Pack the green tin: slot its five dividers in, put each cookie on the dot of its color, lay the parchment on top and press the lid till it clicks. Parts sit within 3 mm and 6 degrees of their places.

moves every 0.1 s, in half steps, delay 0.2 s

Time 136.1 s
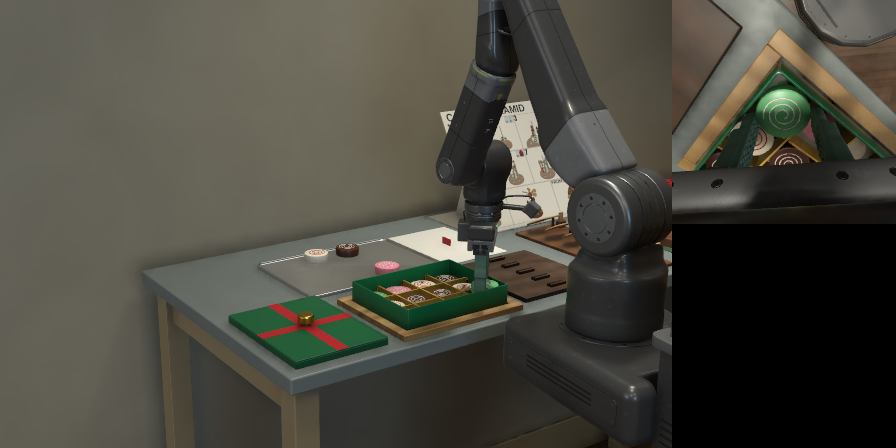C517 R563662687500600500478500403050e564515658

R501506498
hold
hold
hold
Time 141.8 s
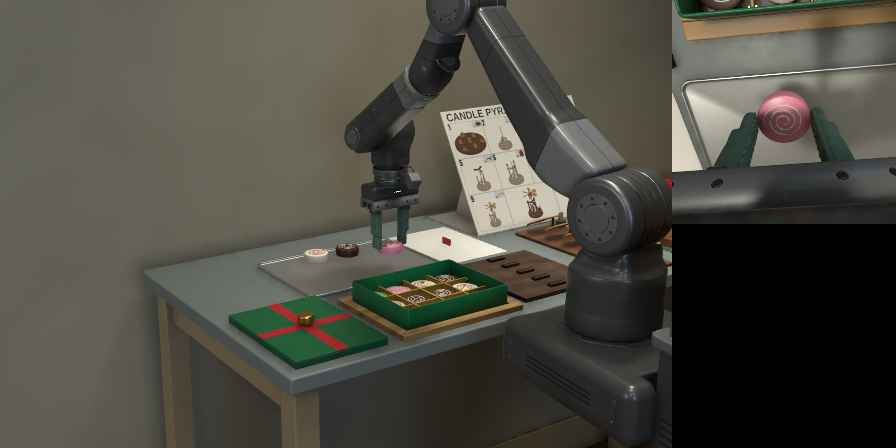C517 R525653727500600500416500446050e552528667

R555494406
R555500406
R555500406
R555498406
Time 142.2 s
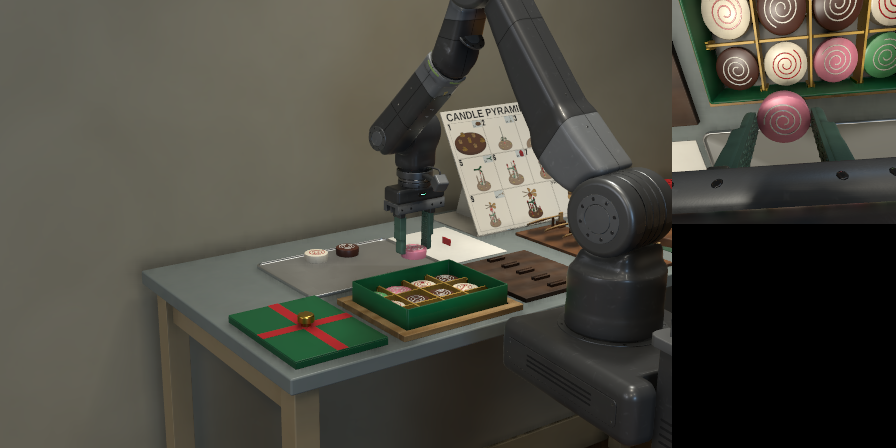C517 R537651707500600501416500446050e558517657

R554500407
R550504412
R544506423
R532512447
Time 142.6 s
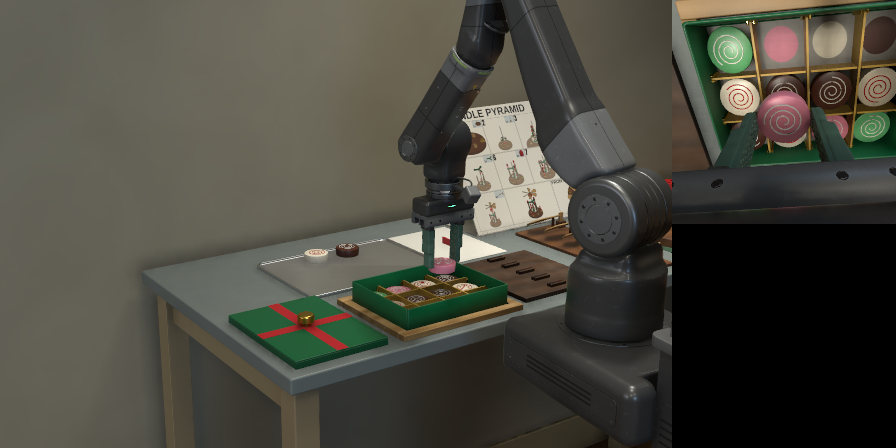C517 R547651689500600501416500446050e561511650

R519518469
R508526486
R504528495
R500518500
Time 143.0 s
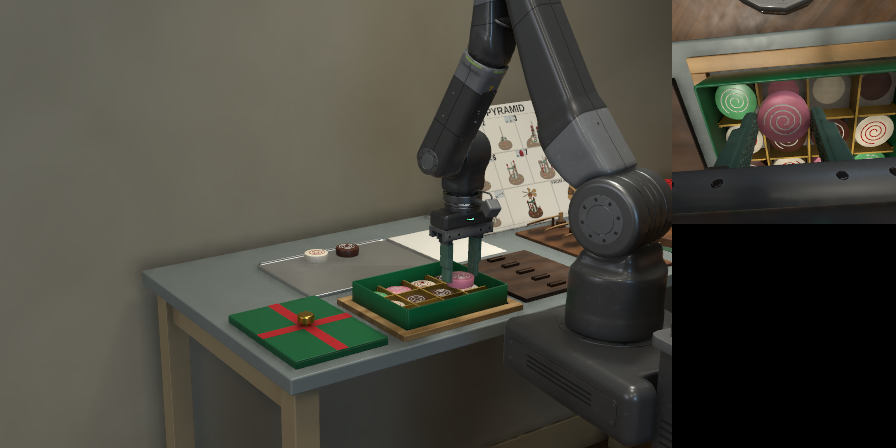C517 R553656679500600501416500446050e561510647

hold
hold
hold
R502506497
R505512497
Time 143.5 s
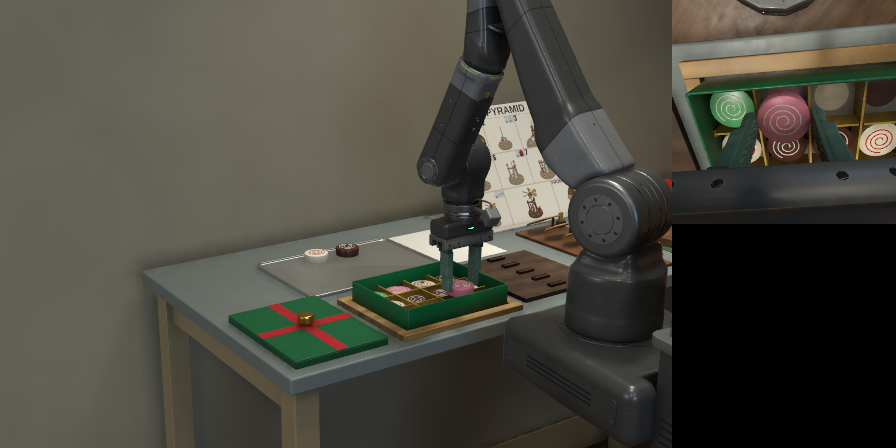C517 R553658679500600500416500446050e559512649

R505518497
R502520497
R501518498
R501512498500500500504
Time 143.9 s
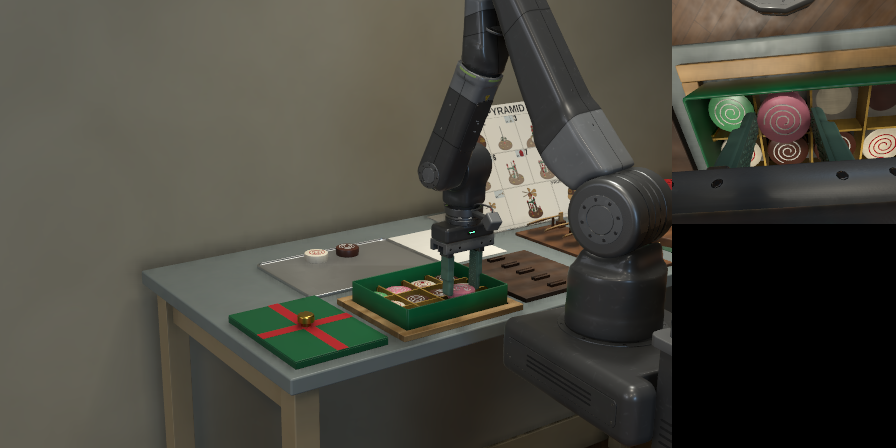C517 R553661679500600500416500446050e557515652

hold
hold
hold
hold
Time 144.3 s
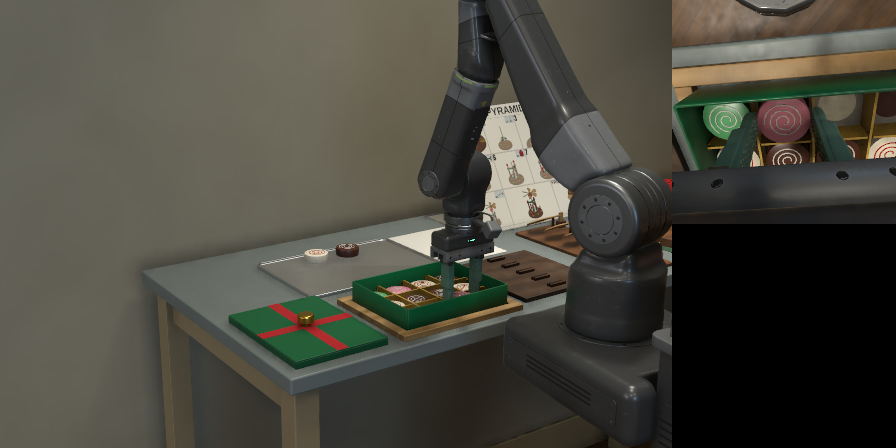C517 R553663679500600500416500446054e555516653

hold
R500472500
R496446505500500500508
R488446516
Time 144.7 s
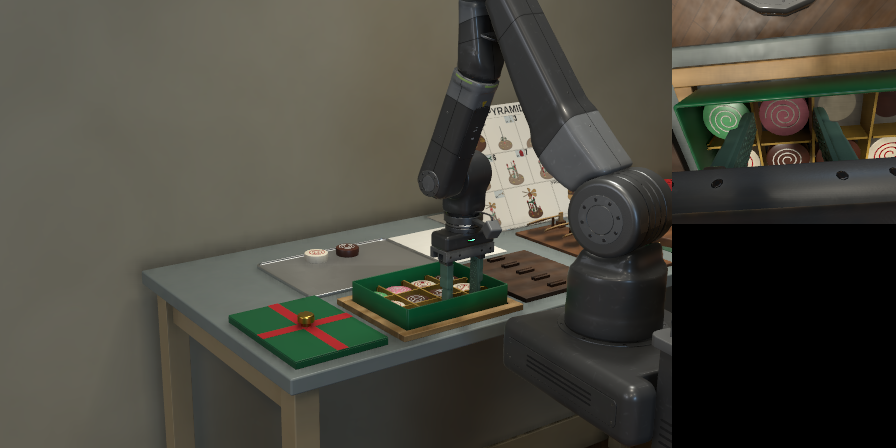C517 R553661679500600500416500447054e557514651

R473464530
R453482552
R438492571
R428496581
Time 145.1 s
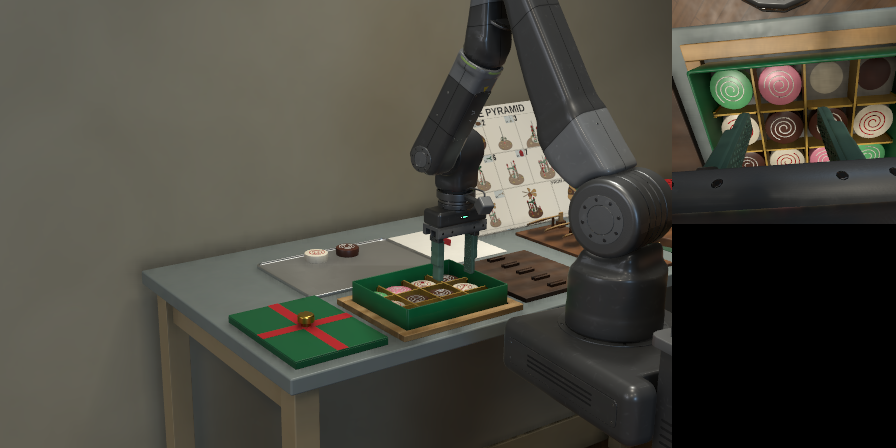C517 R547653686500600500416500446062e560511648

R428498581
R428500581
R428500581
R429498579
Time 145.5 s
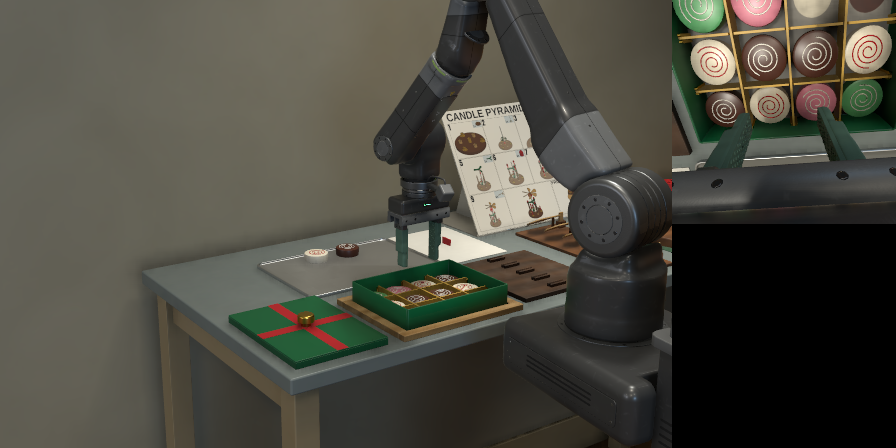C517 R531653703500600500415500447062e554518655

R429498579
R429498579
R428498581
R428498581
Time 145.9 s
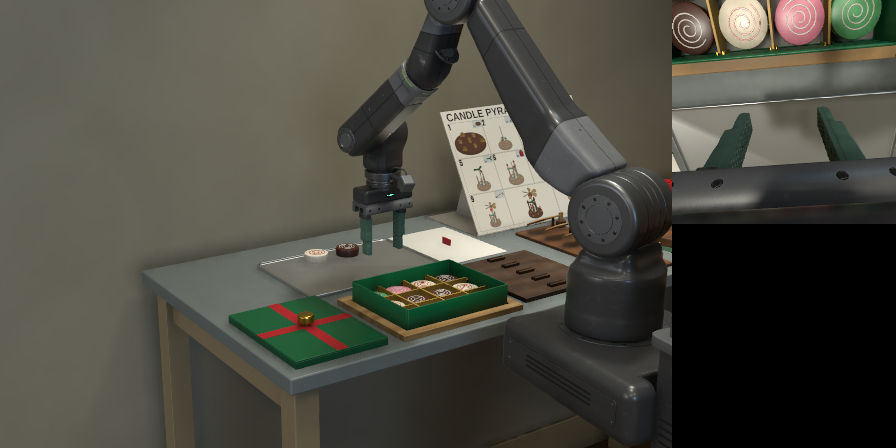C517 R515653721501600500416500447062e547528663

R429500579
R429500579
R429498579
R433504574
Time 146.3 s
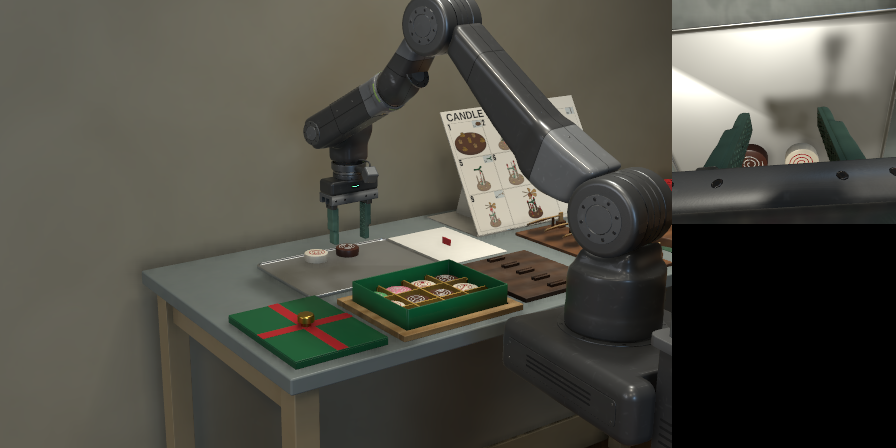C517 R500653738501600500416500447062e539543672

R442512566
R461520546
R481524523
R494522508
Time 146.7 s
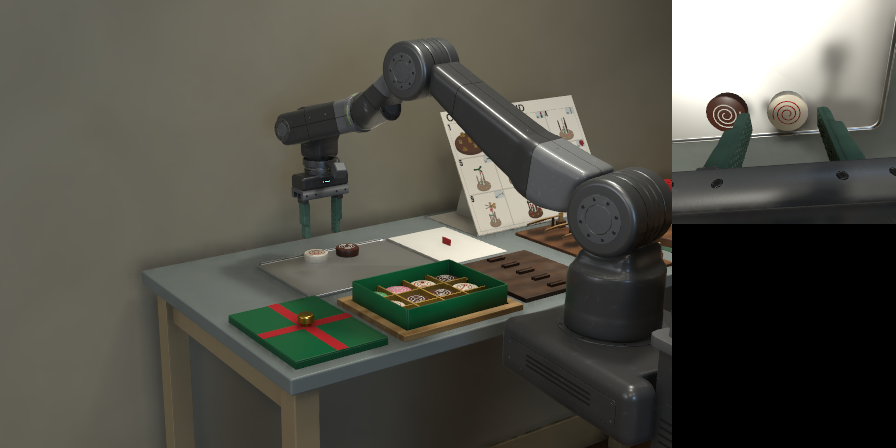C517 R487656752501600500416500447062e533562679

R499520502
R501512498
hold
hold
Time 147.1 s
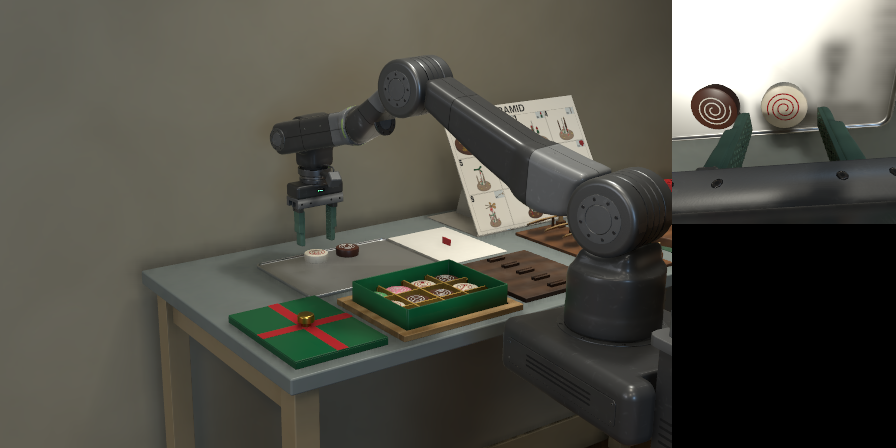C517 R486660753500600500416500447062e532566680

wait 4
R504498498
hold
hold
hold
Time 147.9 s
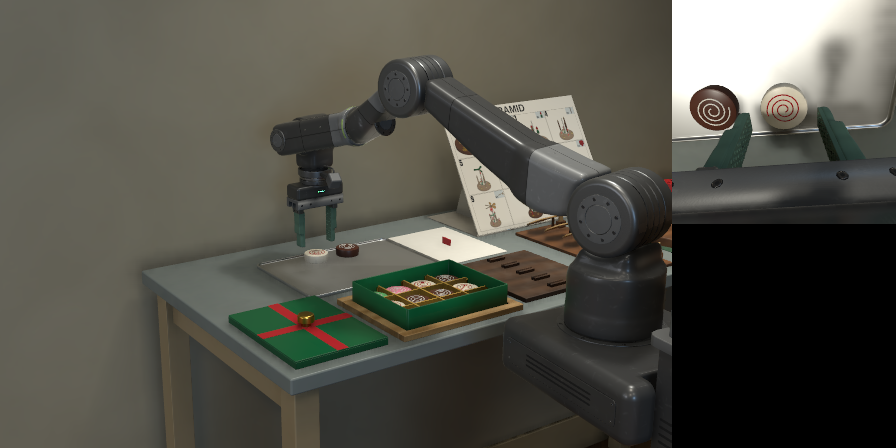C517 R486660753500600500416500447062e532566680

R501506498
R501514498
R501522498
R503526500
R503522500
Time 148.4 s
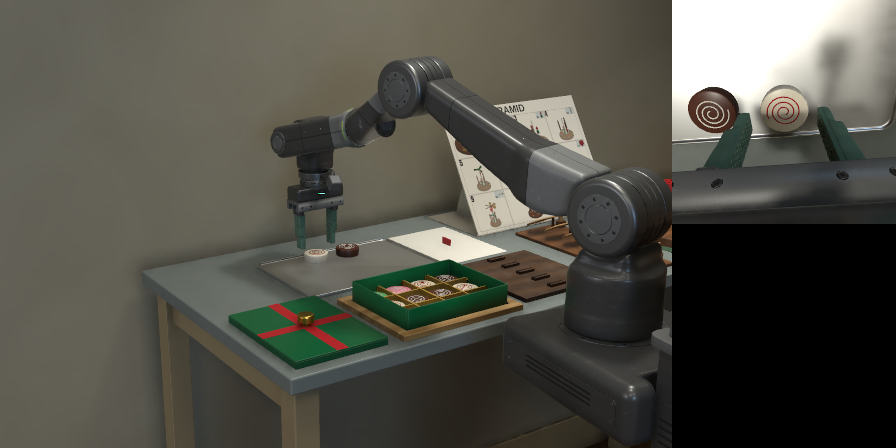C517 R486662753500600500416500447062e531568680

R503510500
R501502498
R501500498500502500497
hold
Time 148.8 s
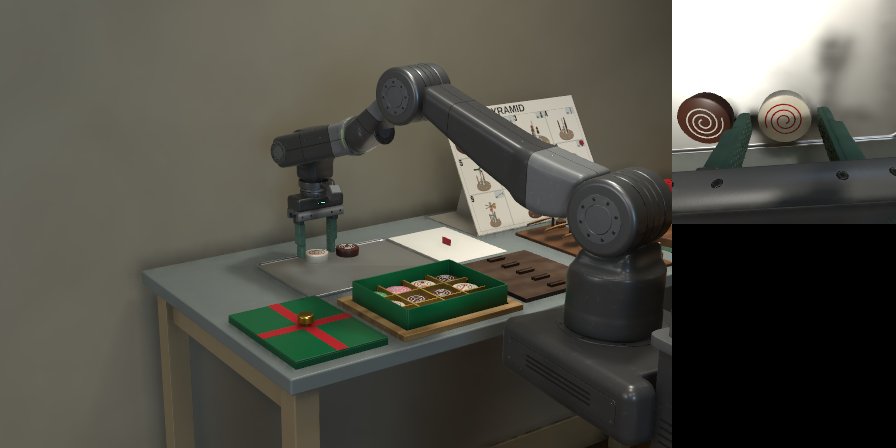C517 R486666753500600500416500447062e531570681

hold
R504498498500500500497
hold
R501496498500500500497
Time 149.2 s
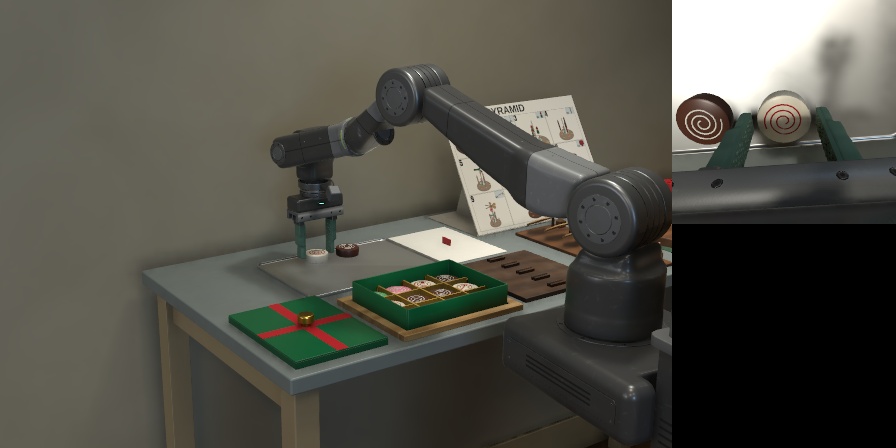C517 R486667753500600500415500447056e531570681

hold
R501498498500500500497
hold
R503498500502500501497
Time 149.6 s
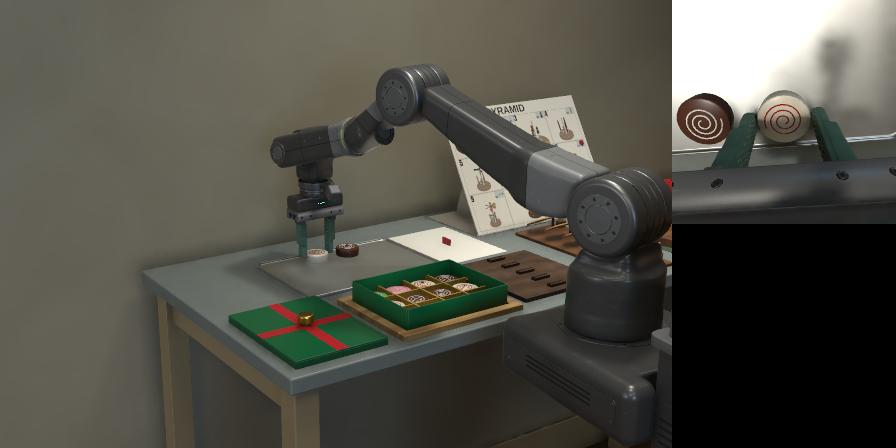C517 R486666753501600500415500447051e531570681

hold
hold
hold
hold
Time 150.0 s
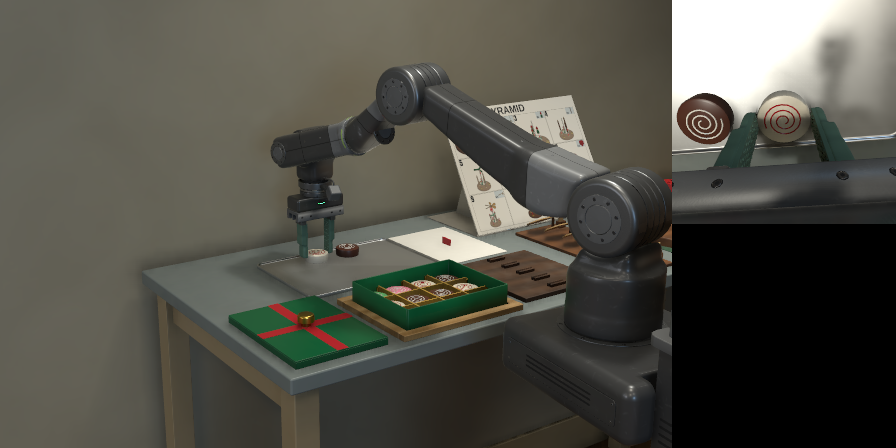C517 R486666753500600501415500447050e531569681

R501468498
R502438497
R509430489
R517444478
R534460451
R551474423
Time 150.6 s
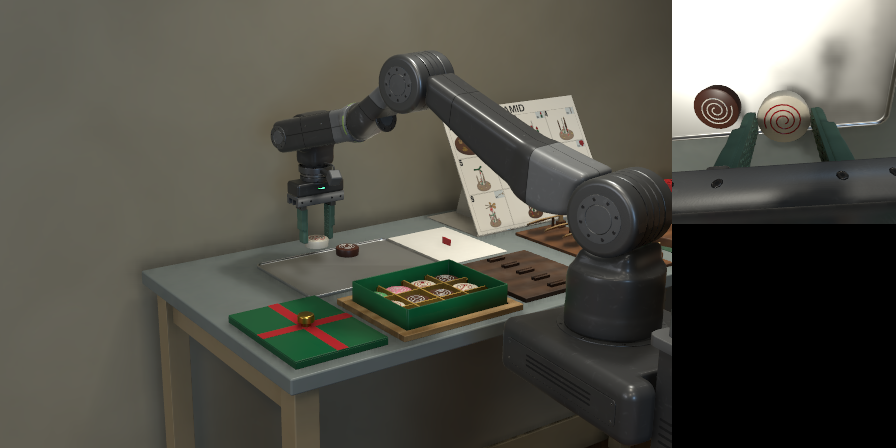C517 R487655752500600501415500447050e533559678

R562486409
R564494408
R562498409
R562500409
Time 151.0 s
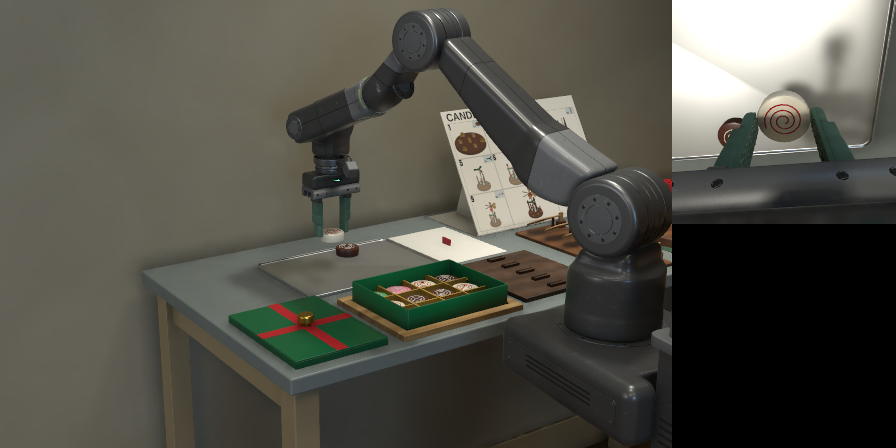C517 R498651736500600501415500447050e540539668

R564500408
R564498408
R564498408
R564498408
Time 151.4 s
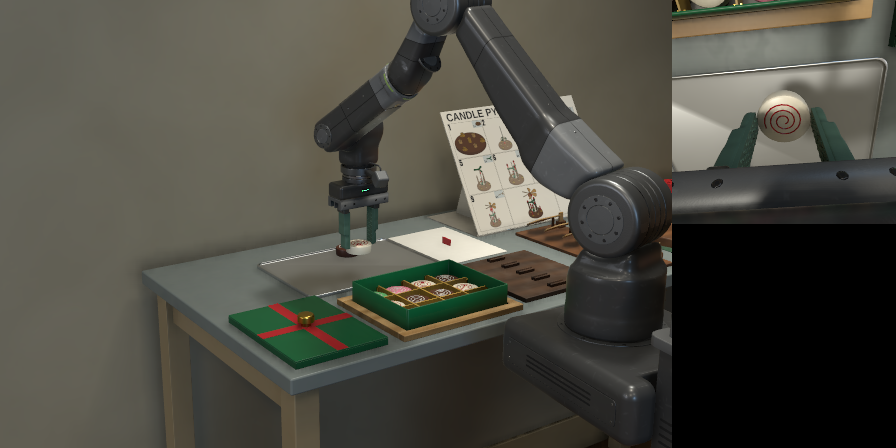C517 R511651716500600501415500447050e546525658

R561498408
R562498409
R562498409
R562500409
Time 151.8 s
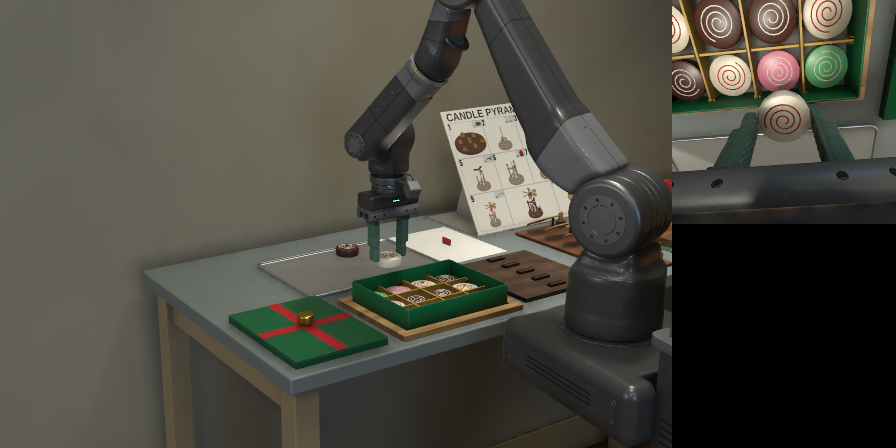C517 R524651696500600501415500447050e552515649

R559502414
R551506423
R537512447
R522520469
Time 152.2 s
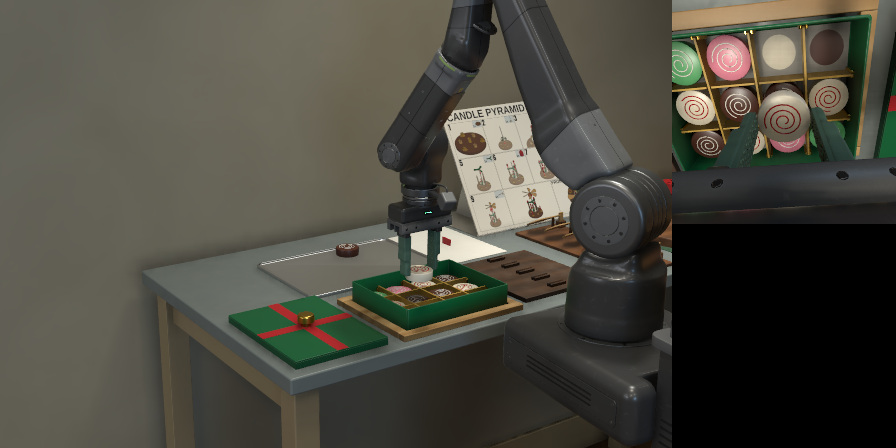C517 R537651678500600501415500447050e557509640

R510526487
R504528495
R501518498
hold
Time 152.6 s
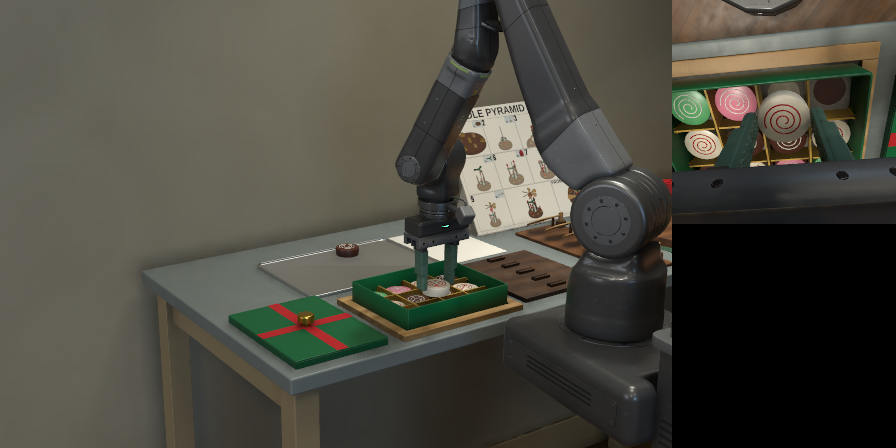C517 R541656672500600501415500447050e553512642

hold
hold
R503504500
R504512498
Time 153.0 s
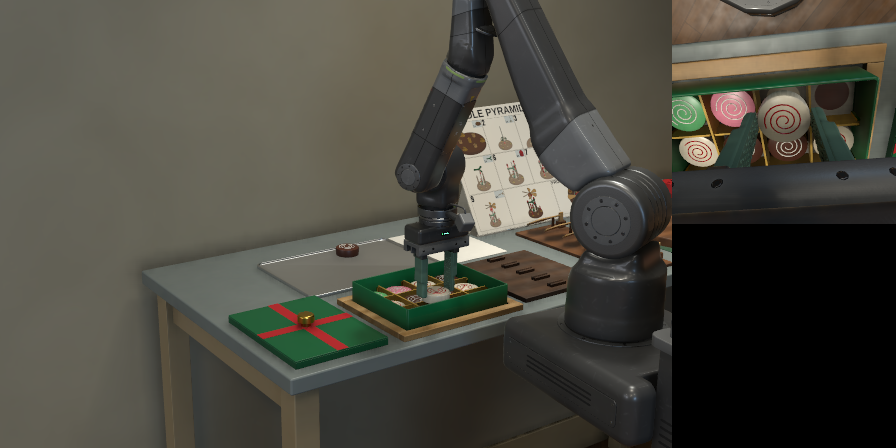C517 R541658672500600501415500447050e553512642

R502518497
R502520497
R501518498
R501512498499500502504
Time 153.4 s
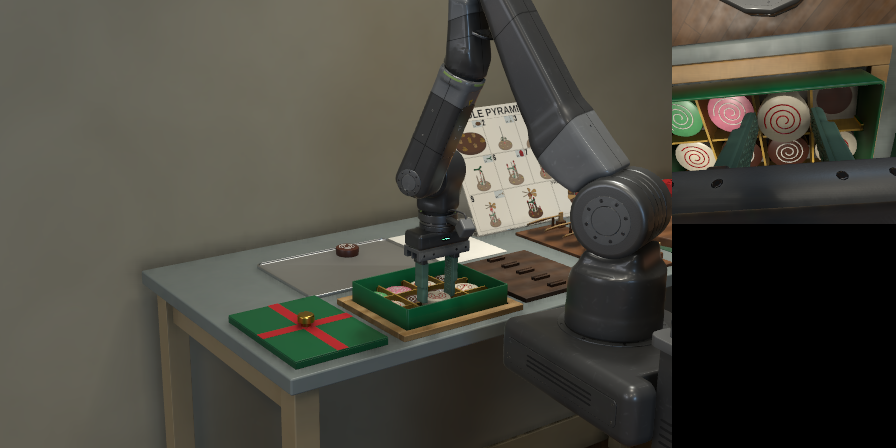C517 R541662671500600501415500447050e550515644

R501506498
R503500500500500500500
hold
hold
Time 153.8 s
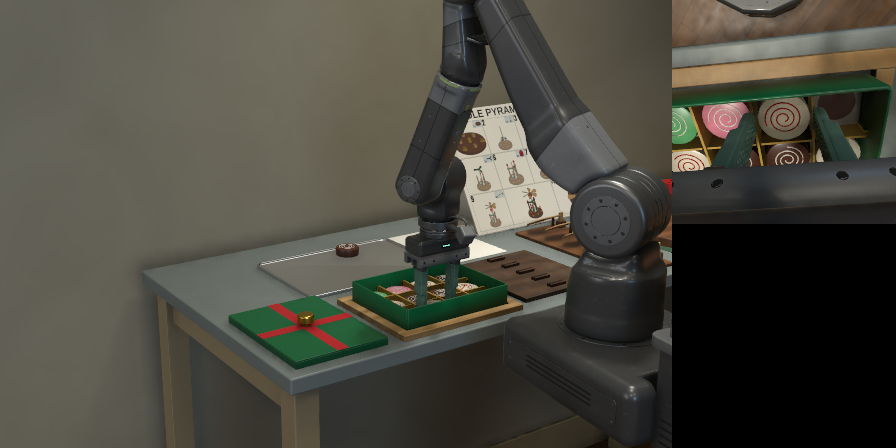C517 R541663671500600500415500447054e548516645

R501500498
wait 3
R502470501
R499444504500500500508
R493446518500504500500
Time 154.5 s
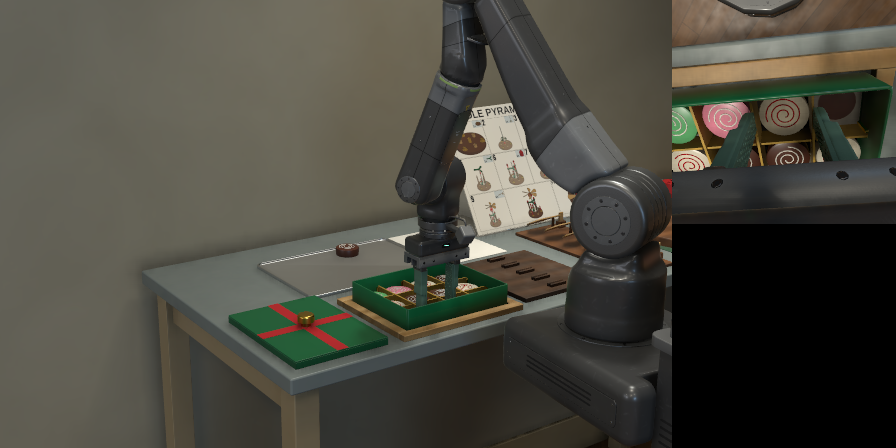C517 R541663671500600500415500447054e548516645

R486464537500510500500
R475482567500516500500
R464492589500520500500
R460498601500524500500
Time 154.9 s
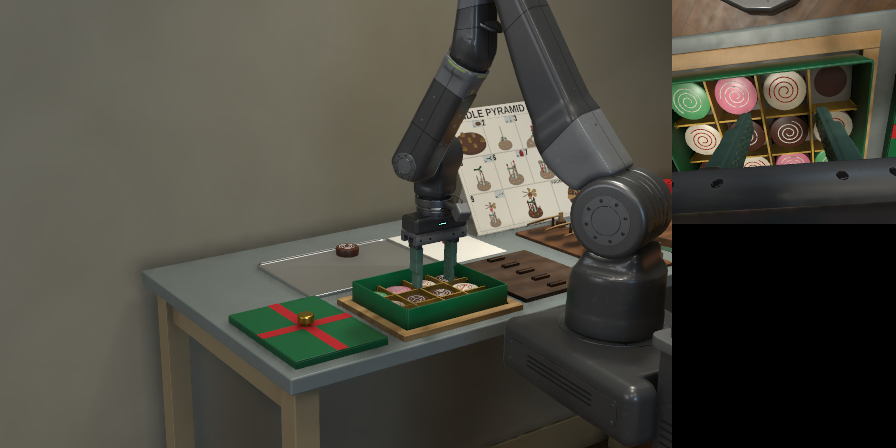C517 R538653677500600500413500451062e556511643

R460498601500526500500
R461500600500526500500
R461500600502524501500
R460498601502524501500
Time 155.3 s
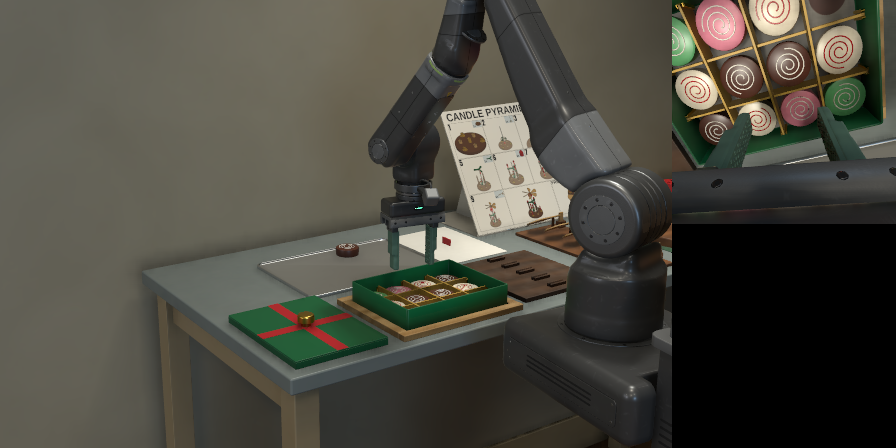C517 R530652699500600499405500468062e553518654

R460498601502524501500
R460498598500524500500
R461500600500524500500
R461498600503526500500
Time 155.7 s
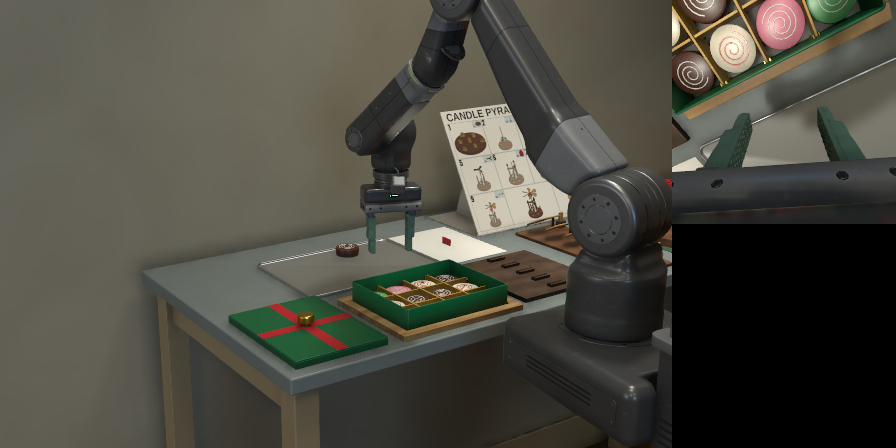C517 R522652718500600500401500483062e550525663

R461498600503526500500
R460498598502524501500
R460500598502524501500
R462506595502522501500
